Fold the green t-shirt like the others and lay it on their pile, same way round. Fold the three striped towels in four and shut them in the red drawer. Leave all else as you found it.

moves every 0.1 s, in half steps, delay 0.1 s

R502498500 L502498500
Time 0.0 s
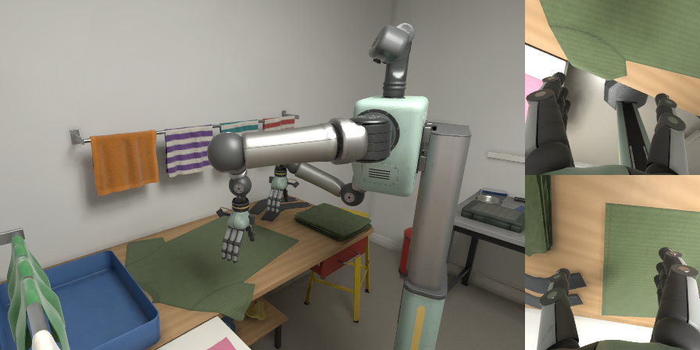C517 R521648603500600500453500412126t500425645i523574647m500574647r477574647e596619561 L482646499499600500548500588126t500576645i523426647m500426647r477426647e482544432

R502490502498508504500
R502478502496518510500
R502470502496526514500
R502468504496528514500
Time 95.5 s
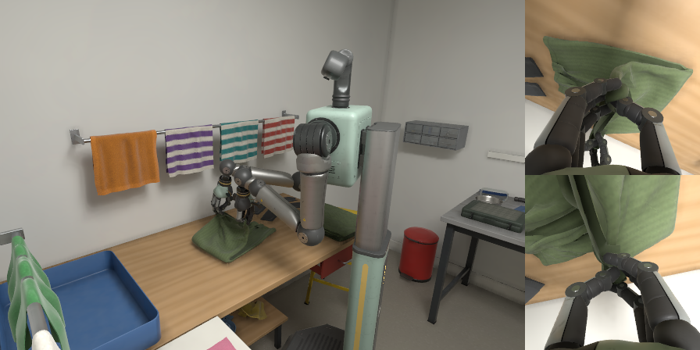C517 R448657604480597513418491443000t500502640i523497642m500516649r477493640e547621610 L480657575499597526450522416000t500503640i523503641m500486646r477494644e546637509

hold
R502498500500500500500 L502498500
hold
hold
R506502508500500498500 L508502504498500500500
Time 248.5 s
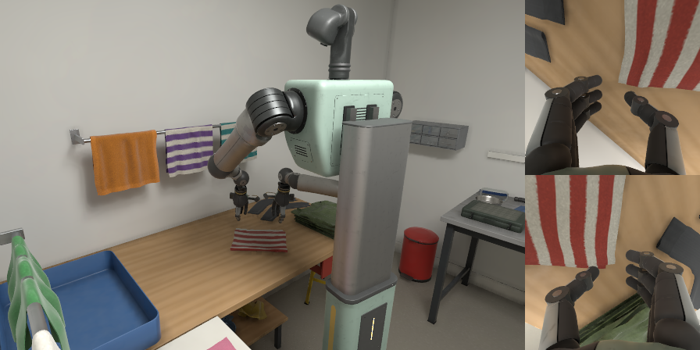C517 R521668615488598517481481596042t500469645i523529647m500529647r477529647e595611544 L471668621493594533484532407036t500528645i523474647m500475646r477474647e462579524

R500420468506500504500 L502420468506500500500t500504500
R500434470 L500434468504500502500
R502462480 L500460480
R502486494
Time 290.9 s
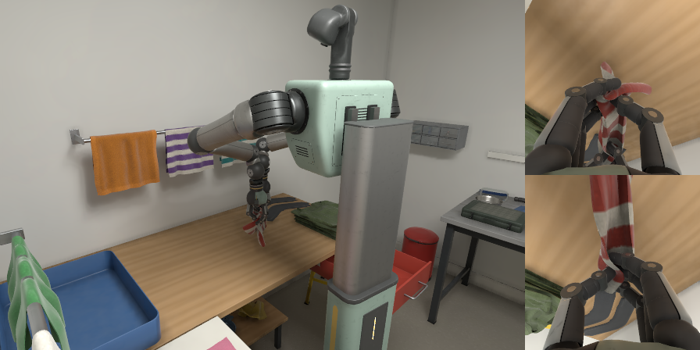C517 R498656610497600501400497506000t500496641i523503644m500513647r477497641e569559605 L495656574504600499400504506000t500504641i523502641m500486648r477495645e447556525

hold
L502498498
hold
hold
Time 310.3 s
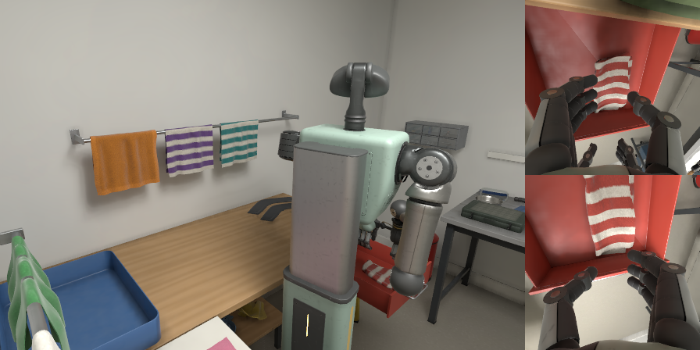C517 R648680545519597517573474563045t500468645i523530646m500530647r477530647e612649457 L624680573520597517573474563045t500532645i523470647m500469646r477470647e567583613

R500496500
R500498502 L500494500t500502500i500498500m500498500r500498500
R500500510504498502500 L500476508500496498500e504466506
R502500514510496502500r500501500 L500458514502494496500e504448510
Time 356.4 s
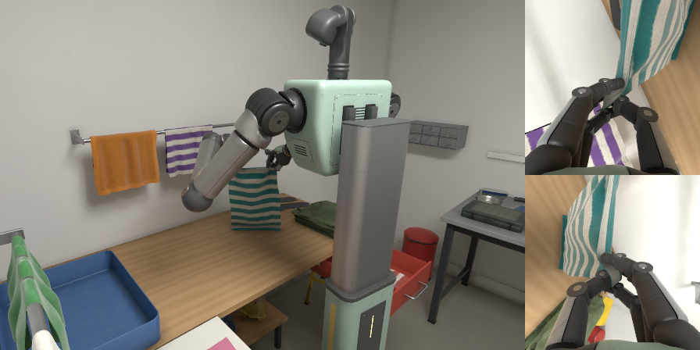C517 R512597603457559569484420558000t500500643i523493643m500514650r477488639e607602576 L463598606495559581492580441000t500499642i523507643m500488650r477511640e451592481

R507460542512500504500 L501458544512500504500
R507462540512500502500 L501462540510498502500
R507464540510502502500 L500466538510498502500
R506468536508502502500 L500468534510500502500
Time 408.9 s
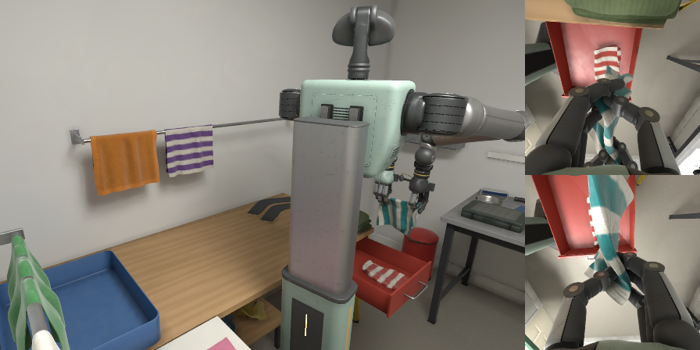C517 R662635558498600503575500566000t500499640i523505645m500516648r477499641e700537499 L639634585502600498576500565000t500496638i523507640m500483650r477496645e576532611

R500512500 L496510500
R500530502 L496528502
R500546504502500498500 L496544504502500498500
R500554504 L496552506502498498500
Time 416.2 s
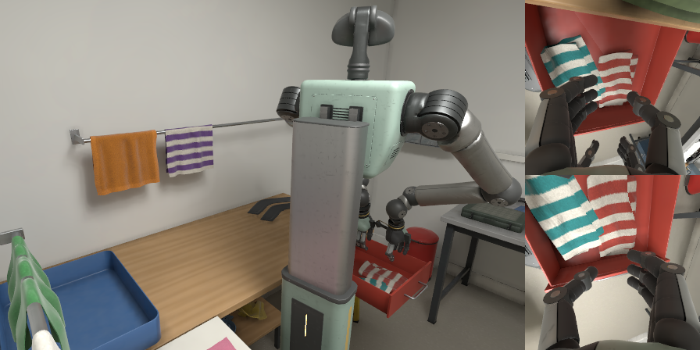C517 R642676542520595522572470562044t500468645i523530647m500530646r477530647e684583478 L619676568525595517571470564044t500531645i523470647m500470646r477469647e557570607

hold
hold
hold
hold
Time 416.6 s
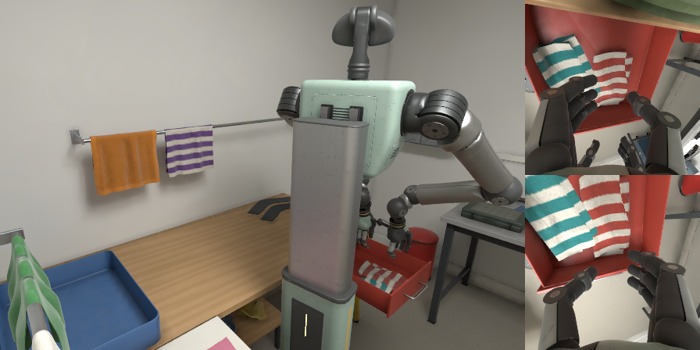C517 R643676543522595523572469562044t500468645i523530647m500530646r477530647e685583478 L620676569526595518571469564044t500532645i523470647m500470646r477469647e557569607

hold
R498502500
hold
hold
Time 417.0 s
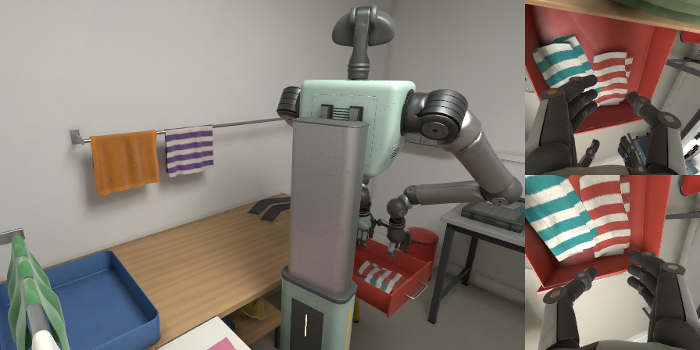C517 R643676543521595523572469562044t500468645i523530647m500530646r477530647e685583478 L620676569526595518571469564044t500532645i523470647m500470646r477469647e557569607

R504490500498500496500t500499500i500501500m500501500r500501500 L500476506504500502500
R510482504498498492500t500498500i500502500m500502500r500502500e492508498 L502454516506498502500t500502500i500499500m500499500r500499500
R514478506502498492500e496504490 L502446522504494500500t500505500i500496500m500496500r500496500
R516478504504498494500e504498486 L500446522502494498500t500501500i500499500m500499500r500499500
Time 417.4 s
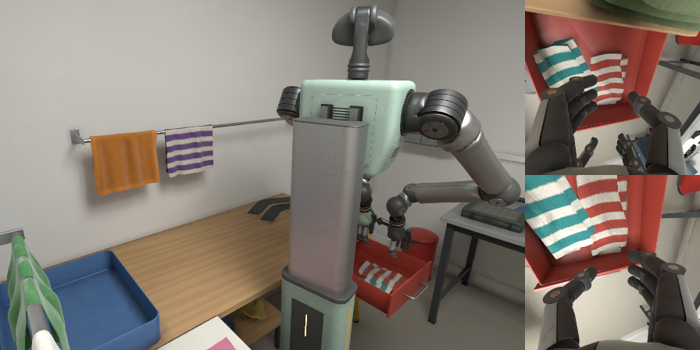C517 R644674544524594523570467563046t500467645i523531647m500531646r477531647e684584478 L620670571525595521570468564045t500532645i523469647m500469646r477469647e558567608

R514478504506498494500t500498500i500502500m500502500r500502500 L500446522500492496500t500504500i500496500m500496500r500496500
R514476506508496494500 L502446522500490494500t500501500i500499500m500499500r500499500
R516476506508496496500t500498500i500502500m500502500r500502500 L500450522500490494500t500505500i500495500m500495500r500495500e490472518
R516476506506498496500t500498500 L500454524500490492500
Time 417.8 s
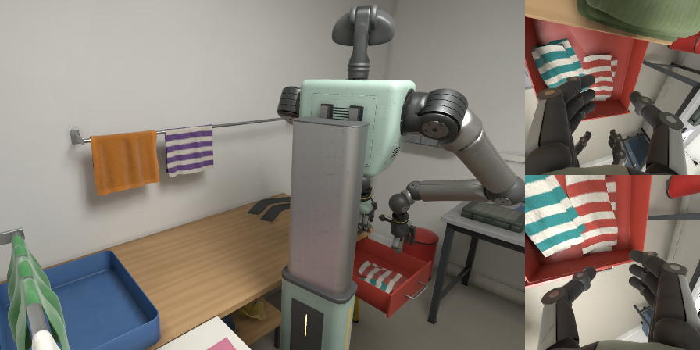C517 R648669545528592528567461563049t500466645i523533647m500533646r477533647e686582475 L621658576527594522565465568051t500535645i523466647m500466646r477466647e555561612

R516474506506498494500t500498500i500502500m500502500r500502500 L500458524500488492500i500496500m500496500
R516472508508496494500t500498500 L500462524500484490500
R516472508508496494500t500498500i500502500m500502500r500502500 L500464524500482488500
R518472508508496494500t500498500 L500464526498478488500
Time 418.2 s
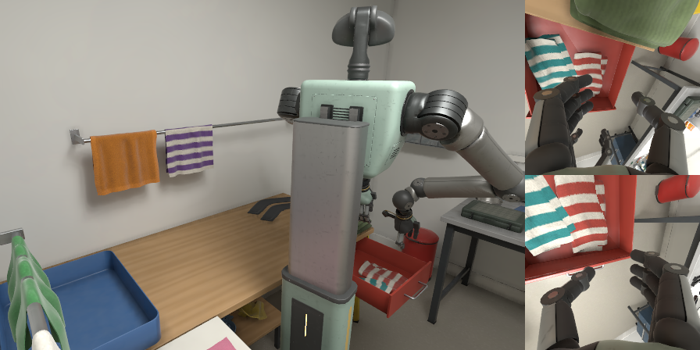C517 R652663547531589533564455562053t500464645i523534647m500535646r477534646e690578474 L621649582531592525555462574058t500539645i523463647m500463646r477463647e551556616

R516472510508496494500t500498500i500502500m500502500r500502500e522466506 L500466526496474486500
R516472508508496494500e522464506 L500468526496474484500
R512476506506496496500t500498500i500502500r500502500 L498476522498476484500
R510482504506496496500m500501500 L498482516498480488500
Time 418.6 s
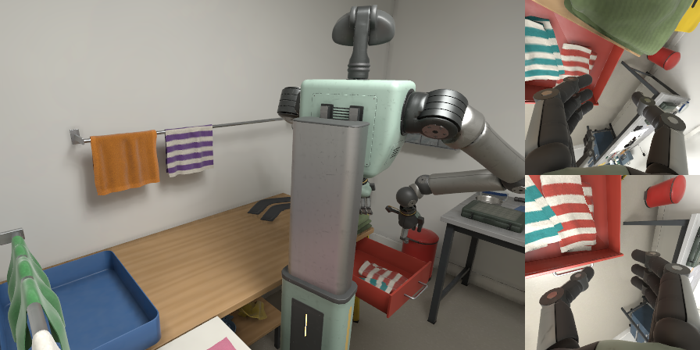C517 R656658549534586539560449561056t500463645i523536646m500536646r477536646e694571474 L622642588536589528535459584059t500539645i523462647m500462646r477463647e545554618

R508484504m500501500 L498484512496482490500
R508484504504498498500 L498484512496482488500
R506484504504498498500 L498486512496482488500
R508482506504498496500t500499500i500501500m500501500r500501500 L498486512496482488500
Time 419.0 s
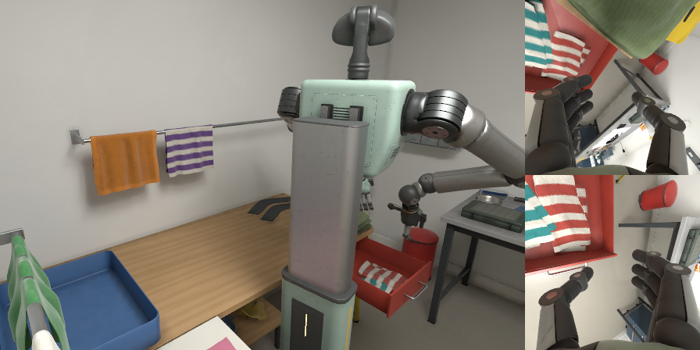C517 R658654550534584542558446561057t500462645i523537646m500537646r477537646e697567473 L622639591539587531519459589059t500539645i523462647m500462646r477463647e540554619

R508484504504498496500 L498486512496482488500
R508484504506498498500 L498486510494482486500
R508484506506498498500 L498486512494480486500
R506484506504498496500 L500486512494480486500
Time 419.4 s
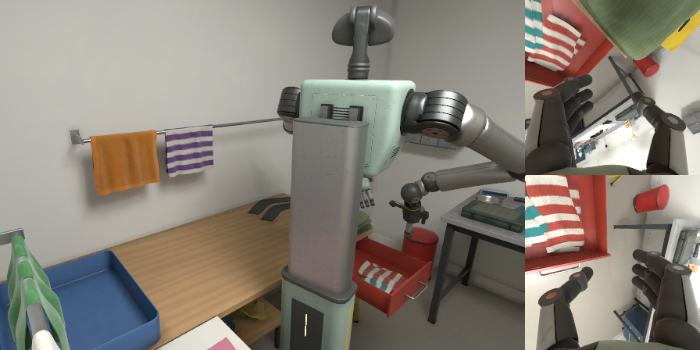C517 R661651551536581546556442560058t500461645i523537646m500537646r477537646e699563474 L622636594543584533503463593059t500539645i523462647m500462646r477463647e535554619

R506484504504498496500 L500486512494480486500
R506484504504498496500 L500486510494480486500
R508482506504498496500 L498486510494482486500e482496500
R506484506504498498500 L500486510494482486500
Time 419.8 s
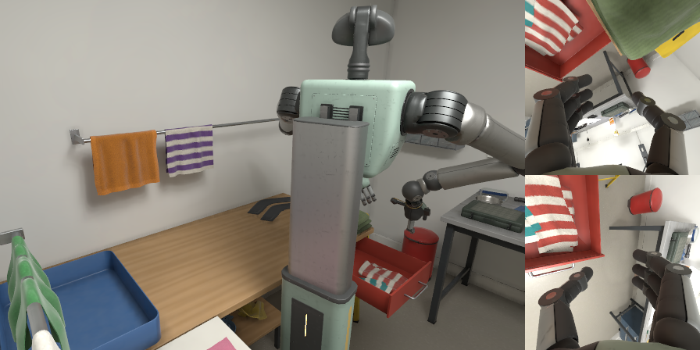C517 R662647553537579549553439559059t500461645i523538646m500537646r477538646e700559475 L622633597546581535485468594059t500539645i523462647m500462646r477463647e531555619

R506484506504496498500 L500486510492480484500
R506482504504496496500 L500488510492480484500
R506482506504498496500 L500486510492482486500
R508484506504498498500 L500486508492482486500
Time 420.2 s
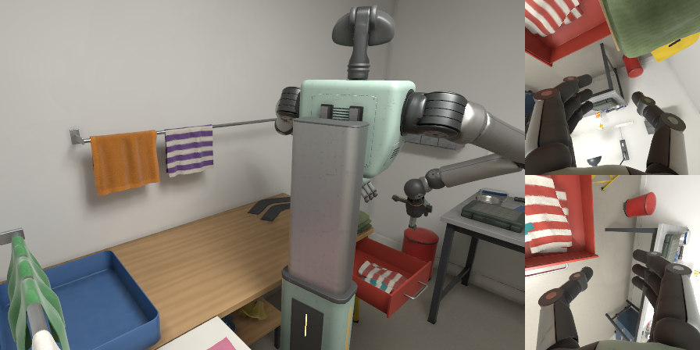C517 R664644554538577552550436558059t500461645i523538646m500537646r477538646e702555476 L623631600550578538468477592059t500539645i523462647m500462646r477463647e526555620

R508484504504498498500e506472514 L502488506492482484500
R508482506506498496500e506472516 L502488506492482484500
R506482508506498496500e504478512 L500486508492482486500
R506484506504498498500e504480508 L502486506490482486500
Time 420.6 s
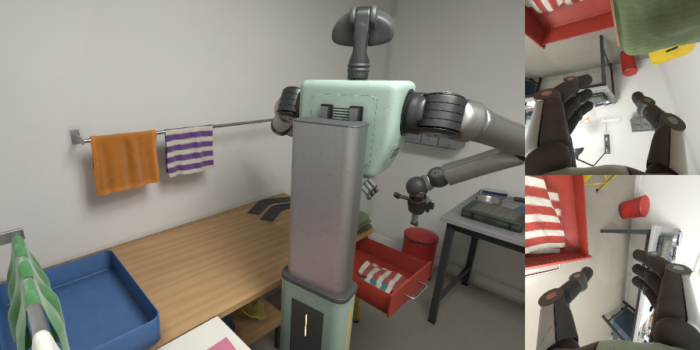C517 R666640556539574555548433557059t500461645i523538646m500537646r477538646e703549478 L623628602553575539453487587059t500539645i523462647m500462646r477463647e521555619

R506484504504498498500 L504488506490484484500
R506484504504498496500 L502488506492484484500
R506484506504498496500 L502486504492484486500
R506482506504498496500 L504486504490484486500
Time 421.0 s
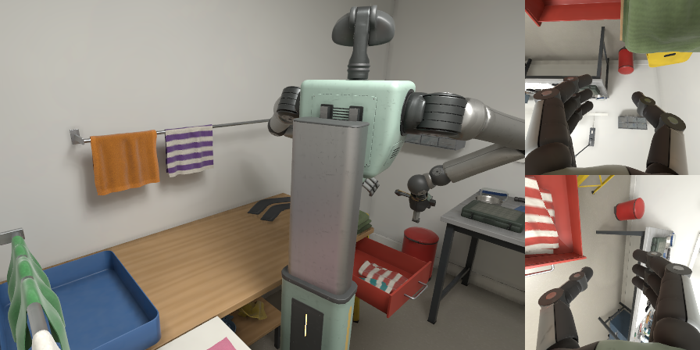C517 R668637558540572558545430555059t500461645i523538646m500537646r477538646e704544480 L624625604556572541441499581059t500539645i523462647m500462646r477463647e518556618

R506484504504498498500 L504488504490484486500
R506484504504498498500 L504488504490484484500
R506484506504498496500 L504488504490484484500
R506484506504496496500e502486502 L504488504488484484500e494498498
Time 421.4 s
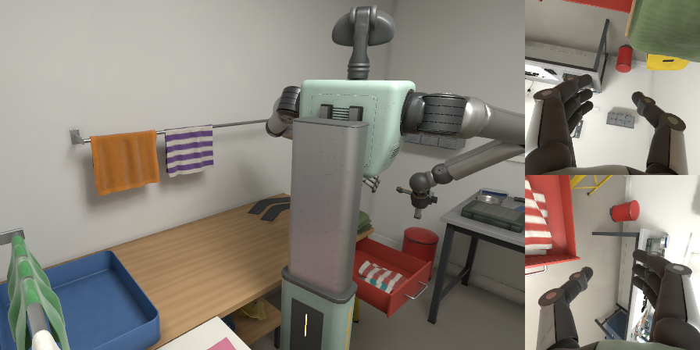C517 R669633559540569560543428554059t500461645i523538646m500537646r477538646e705540482 L625623605558569542433513573059t500539645i523462647m500462646r477463647e515557618

R506484506504496498500e502492496 L504488504488484486500
R508484504504498498500e502492496 L504488504490484486500
R506482504504498496500e502492496 L506490502490484484500
R506484504504498496500e502496498 L506490502488484484500
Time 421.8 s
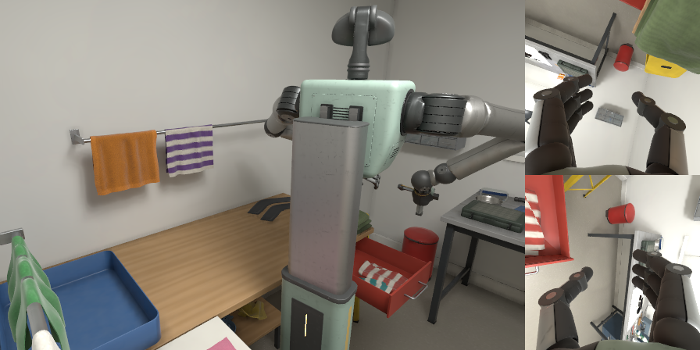C517 R671630561540566563540425553059t500461645i523538646m500537646r477538646e705537482 L627621606561567543426527562059t500539645i523462647m500462646r477463647e513557617

R506484506504498498500e502494494 L504490502488484484500
R506484506504498498500e502494496 L504488504490486486500
R504484504504498496500e500496496 L506490502488486486500
R504486504504498496500e500498498 L506490502488486484500
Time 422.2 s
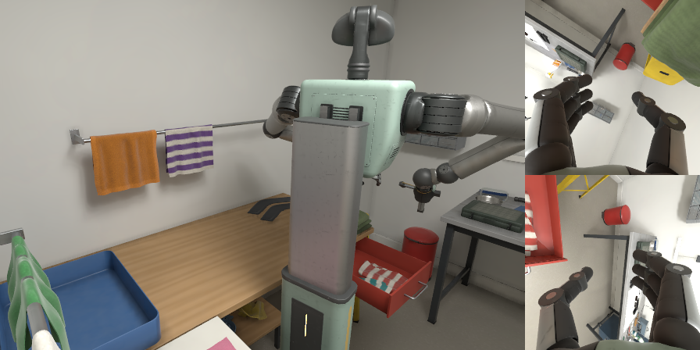C517 R673627563541564565538423552059t500461645i523538646m500537646r477538646e706535481 L628619607563564544423541550059t500539645i523462647m500462646r477463647e512558617

R506486504504498498500e504500496 L506490502488486484500
R504484504504498498500e502498492 L506490500488486484500
R504484504504498496500e500500494 L508490500488486486500
R504486506e500500492 L506490500488488486500
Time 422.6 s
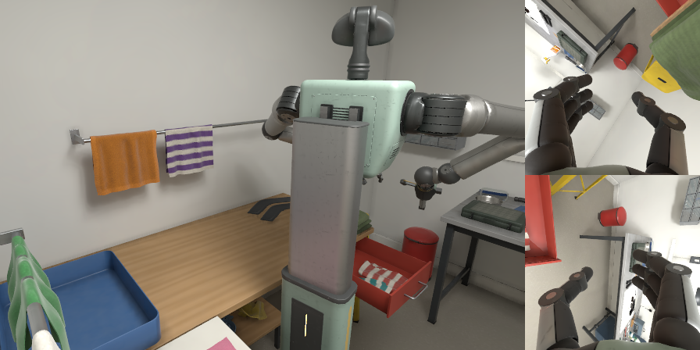C517 R674623564541561568535421550059t500461645i523538646m500537646r477538646e706534480 L630617608565561545424554537059t500539645i523462647m500462646r477463647e511560616

R504486504504498498500e502502492 L506490500488488484500
R504484504504498498500e504504490 L506492500488486484500
R504486504504498496500e502508494 L506492500488486486500
R504486504e502504492 L506490500488488486500
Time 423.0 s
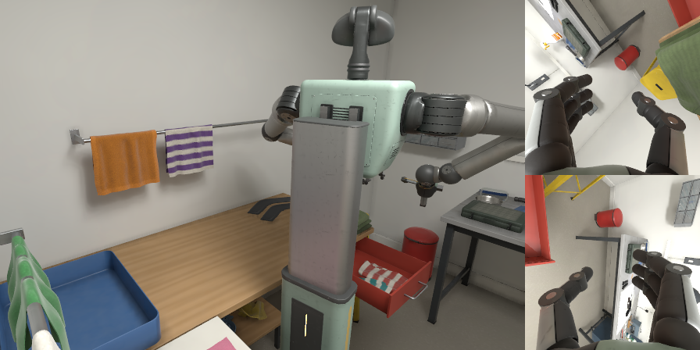C517 R675620566541559570533419549059t500461645i523538646m500537646r477538646e706534479 L632615608567559545428565523059t500539645i523462647m500462646r477463647e511562615

R504488504502500498500e502506488 L508492500488488486500
R502486506504498496500e500510492 L506494498486488486500
R502486504 L506492498486488486500
R502486504504498498500e502506492 L506492498488488486500
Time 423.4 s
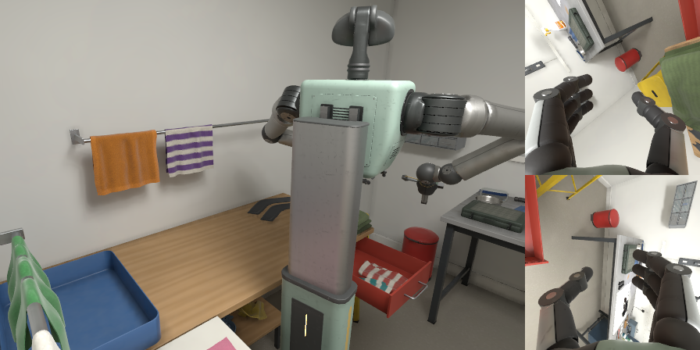C517 R676618567542556571531417548059t500461645i523538646m500537646r477538646e706536477 L634614608569557545433574509059t500539645i523462647m500462646r477463647e511563614

R502486504504498498500e502506492 L506492498488490486500
R504488504e502508488 L506494498488490486500
R504488504502500496500e500508492 L506492498488490488500
R502488502502498496500e502508492 L506494496488490488500
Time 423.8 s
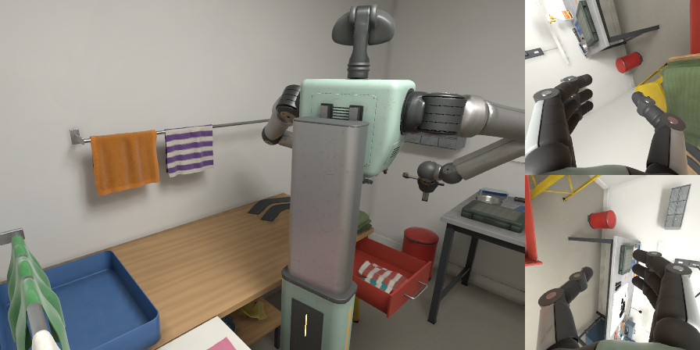C517 R678615569542555572529416546059t500461645i523538646m500537646r477538646e707536475 L635612608571554546441580496059t500539645i523462647m500462646r477463647e511565613

R500488504504498498500e500510488 L506494498488490488500
R502486504504500498500e498508488 L508492498488490486500
R504484506504498496500e500506492 L510492496484486482500
R504482506504498496500e500504490 L510492496480484480500
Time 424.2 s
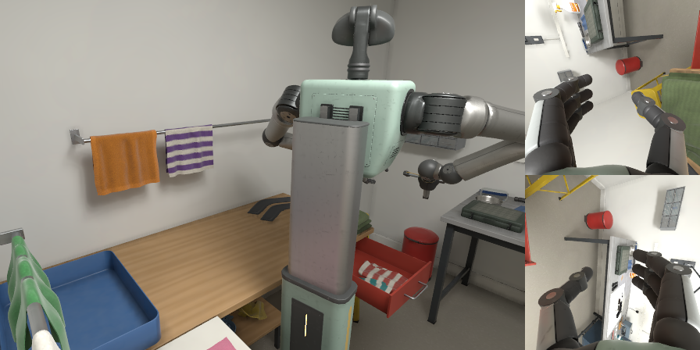C517 R678612570542552574527415545059t500461645i523538646m500537646r477538646e707538473 L637611608572552546450585483059t500539645i523462647m500462646r477463647e511567612

R502486504 L504494498486490486500
hold
hold
hold
L500498498e500512492
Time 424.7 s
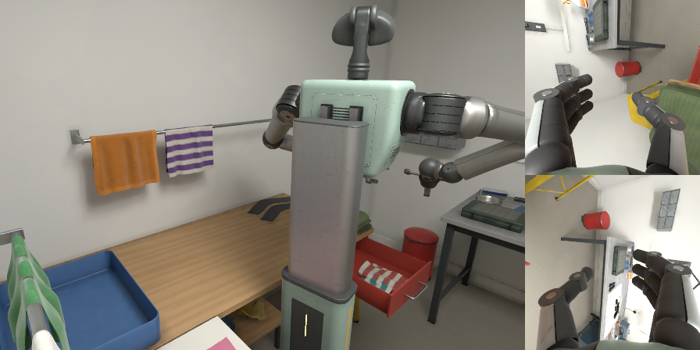C517 R679610571543551575525414544059t500461645i523538646m500537646r477538646e707539471 L639610608573550546458587473059t500539645i523462647m500462646r477463647e512570611

Le494534476
Le488550462
Le487552456
Le491552452
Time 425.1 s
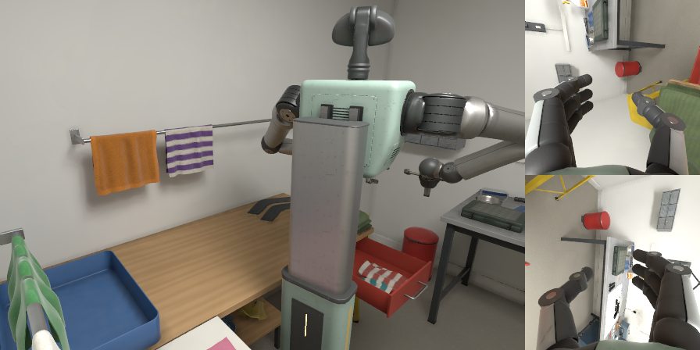C517 R679610572543551575525414544059t500461645i523538646m500537646r477538646e707539471 L639610608573550546458586473059t500539645i523462647m500462646r477463647e510576606

Le493552448
L498500498e495552446
Le499552442
Le503552436
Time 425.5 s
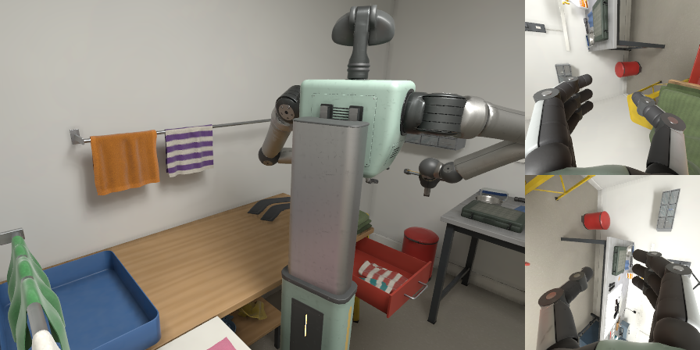C517 R679610572543550575525414544059t500461645i523538646m500537646r477538646e707539471 L639610608573550546458586473059t500539645i523462647m500462646r477463647e507587595

Le507550432
Le511548430
L500498498e515548424
Le521544420
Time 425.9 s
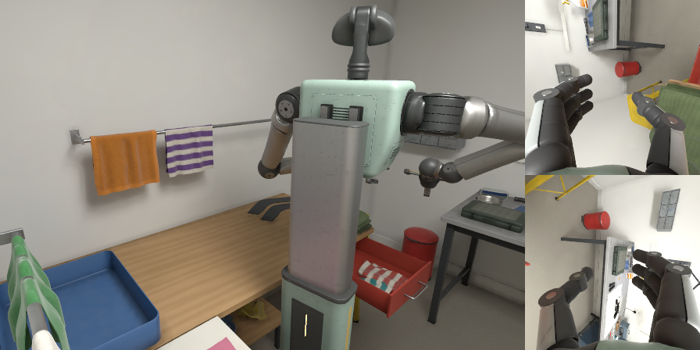C517 R679610571543551575525414544059t500461645i523538646m500537646r477538646e707539471 L639610608573550546457586473059t500539645i523462647m500462646r477463647e507598580

Le525540418
L498498498e529538414
L498498498502498500500e527528428
Le516512464
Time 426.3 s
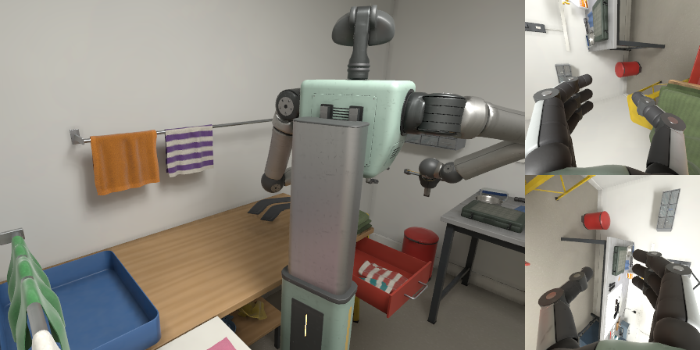C517 R679610571543551575525414544059t500461645i523538646m500537646r477538646e707539471 L639610608573550546457586473059t500539645i523462647m500462646r477463647e512607562

L498498500
hold
hold
hold
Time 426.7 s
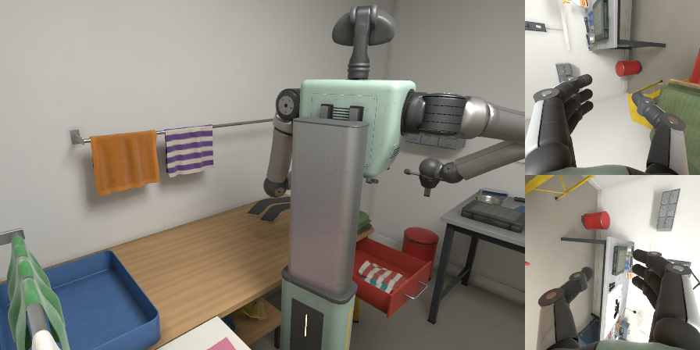C517 R679610571543550575525414544059t500461645i523538646m500537646r477538646e707539471 L639610608573550547458586473059t500539645i523462647m500462646r477463647e513609557

Re500514492
Re496534472
Re494548464
Re490550464
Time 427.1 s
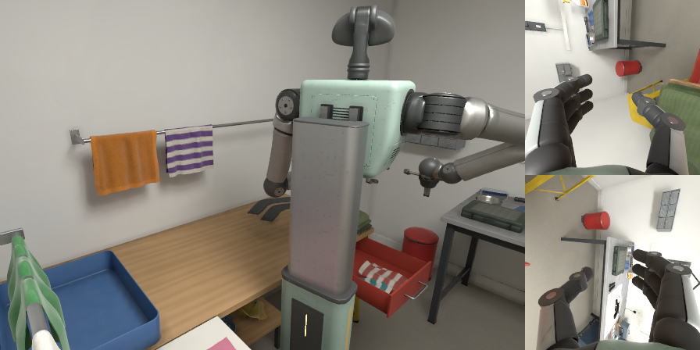C517 R679610572543551575525414544059t500461645i523538646m500537646r477538646e706542469 L639610608573550547458587473059t500539645i523462647m500462646r477463647e513609557

R498500498e488550464
Re481562454
Re482552462
Re484540472
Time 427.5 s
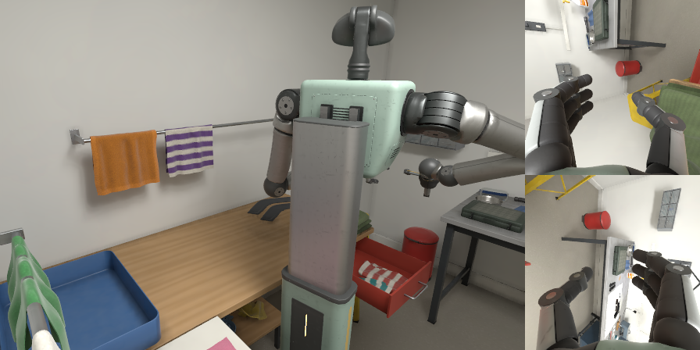C517 R679610571543551575525414544059t500461645i523538646m500537646r477538646e703553461 L639610608573550547458587473059t500539645i523462647m500462646r477463647e513609557

Re480546472
Re478546472
Re476544474
Re474544474
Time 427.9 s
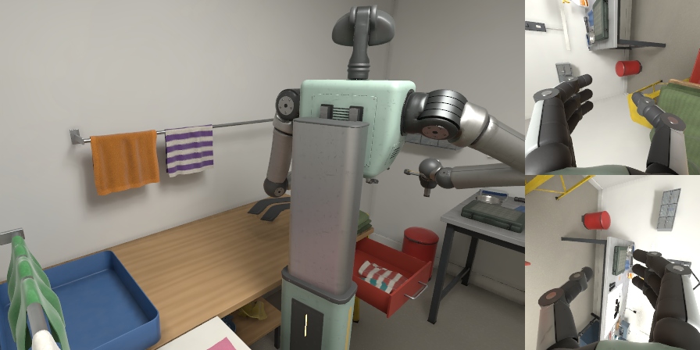C517 R679610571543550575525414544059t500461645i523538646m500537646r477538646e699562454 L639610608573550547458586473059t500539645i523462647m500462646r477463647e513609557

Re472544476
Re470544478
R496500498e466544478
Re462546478
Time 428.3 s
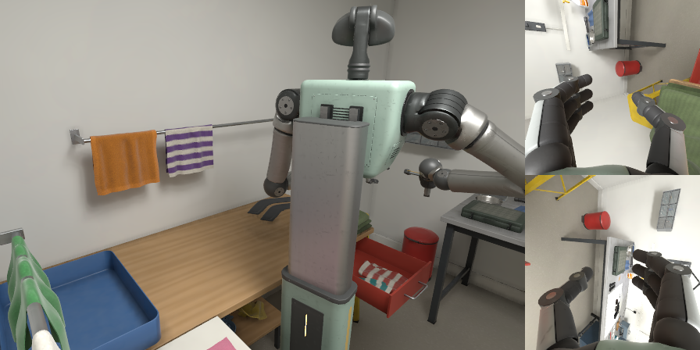C517 R679610571543550575525414544059t500461645i523538646m500537646r477538646e693572449 L639610608573550547458587473059t500539645i523462647m500462646r477463647e513609557

Re460546481
Re456548481
Re452548483
Re446550485
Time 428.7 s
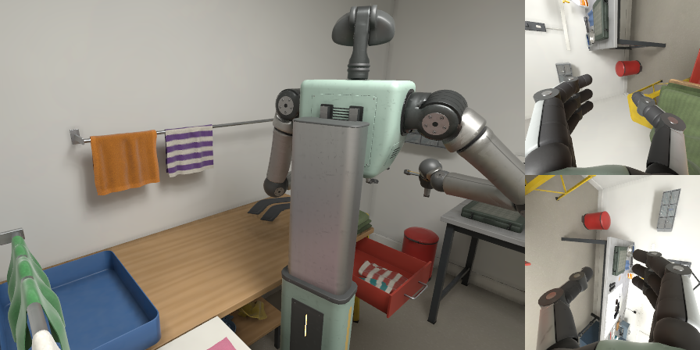C517 R679610571543550575525414543059t500461645i523538646m500537646r477538646e684582444 L639610608573550547458586473059t500539645i523462647m500462646r477463647e513609557

Re440550487
Re434550489
R496498500e428548493
Re424548497
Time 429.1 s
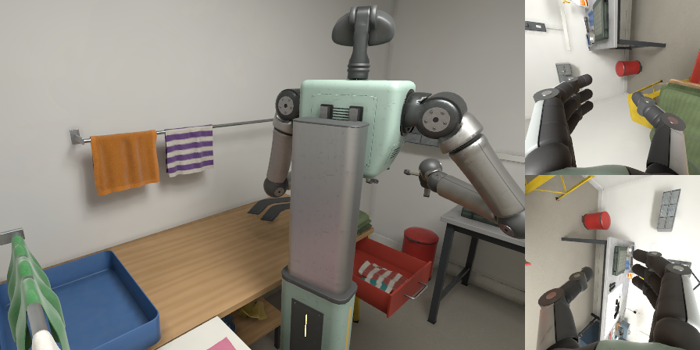C517 R679610571543550575525413543059t500461645i523538646m500537646r477538646e671592441 L639610608573550547458587473059t500539645i523462647m500462646r477463647e513609557

Re418546499
Re412544505
Re408540509
R498500498e404538515
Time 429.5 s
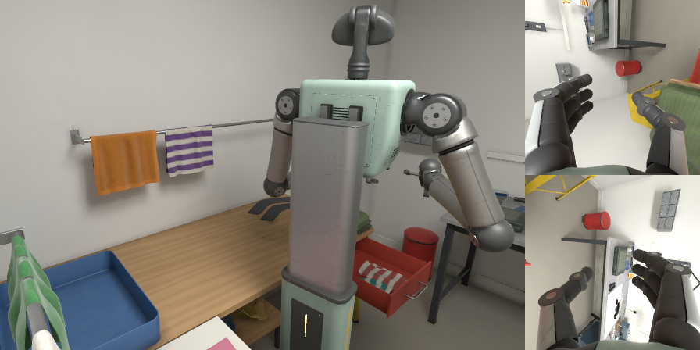C517 R679610572543550575525413543059t500461645i523538646m500537646r477538646e653602441 L639610608573550547458587473059t500539645i523462647m500462646r477463647e513609557

R498500498500500500500e404532521
Re430520519
hold
hold
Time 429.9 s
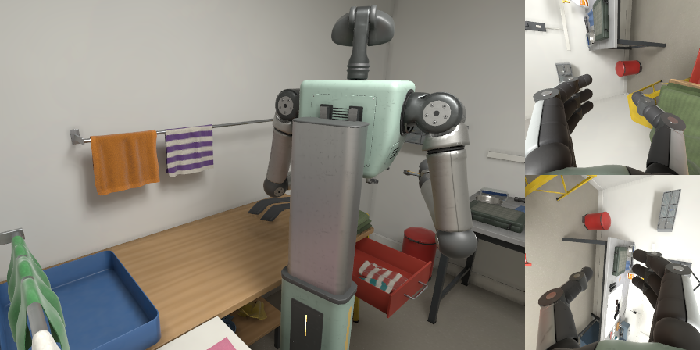C517 R679610571543550575525413543059t500461645i523538646m500537646r477538646e634609444 L639610608573550547458587473059t500539645i523462647m500462646r477463647e514609557

hold
hold
B500500504
B501501512
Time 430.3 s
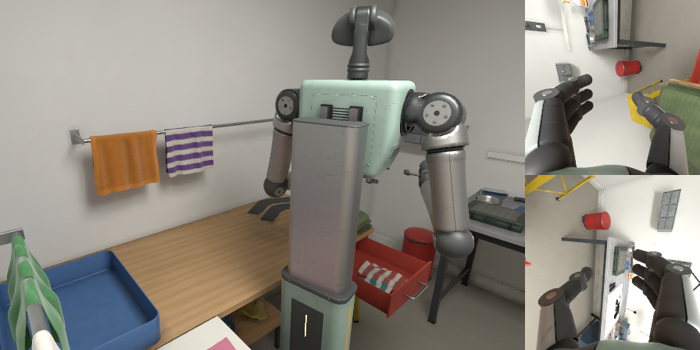C517 R679610571543550575525413543059t500461645i523538646m500537646r477538646e633609445 L639610608573550547458587473059t500539645i523462647m500462646r477463647e514609557

B501502520
B501502526
B502502532
B502502539
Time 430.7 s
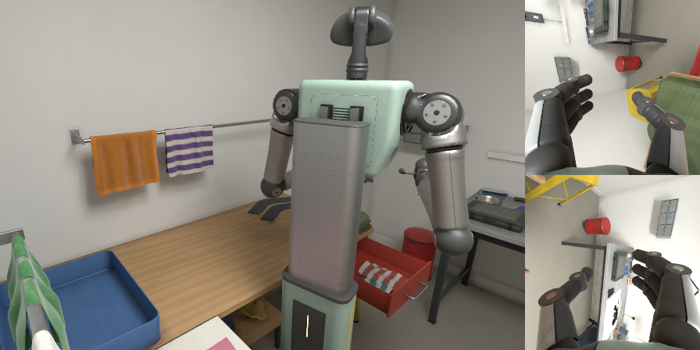C517 R674610578539550578523413545059t500461645i523538646m500537646r477538646e635609449 L632610612570550551459586471059t500539645i523462647m500462646r477463647e510609555

B502503545
B503504551
B503504556
B503504561
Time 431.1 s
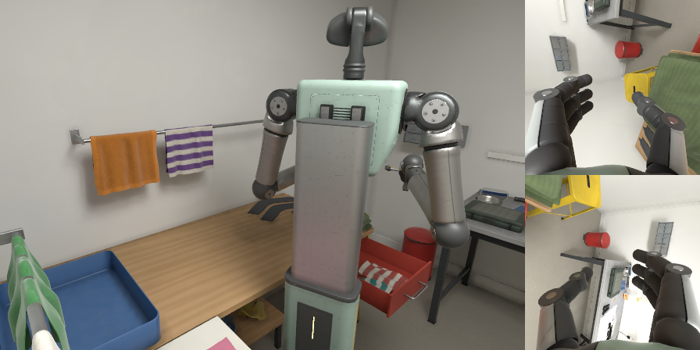C517 R661610594528550582516413547059t500461645i523538646m500537646r477538646e639609461 L614610622563550560463587466059t500539645i523462647m500462646r477463647e501609549

B503504565
B504505571
B504505573
B504505575
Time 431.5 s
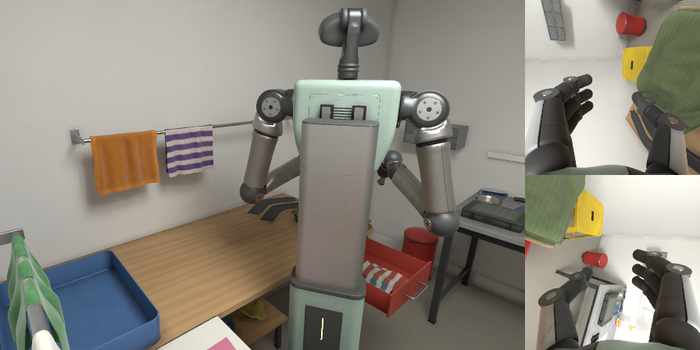C517 R637610614511550586507413550059t500461645i523538646m500537646r477538646e643609479 L585610632549550571471587459059t500539645i523462647m500462646r477463647e489609537

B503506578
B504506582
B504506582
B504506583
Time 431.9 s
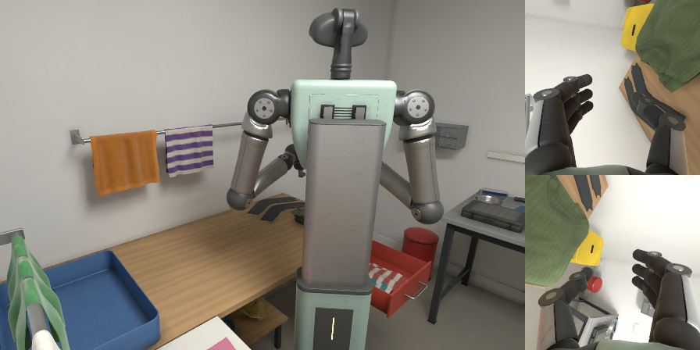C517 R603610630490550586495413550059t500461645i523538646m500537646r477538646e641609501 L549610636531550581482587453059t500539645i523462647m500462646r477463647e478609520

B504506582
B504505582
B504505581
B504506580
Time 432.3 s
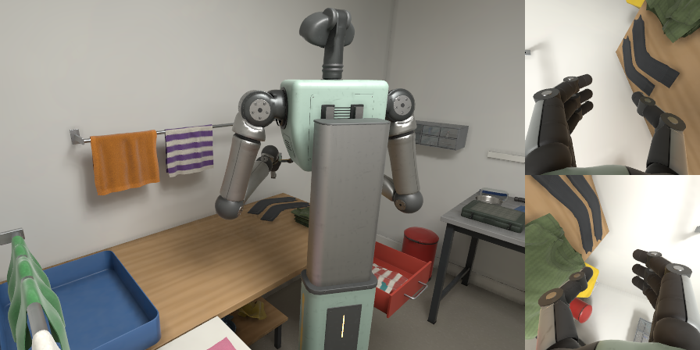C517 R565610639469550581482413547059t500461645i523538646m500537646r477538646e634609523 L511610630510550586494587450059t500539645i523462647m500462646r477463647e472609501

B504506579
B504505575
B503505571
B503505566
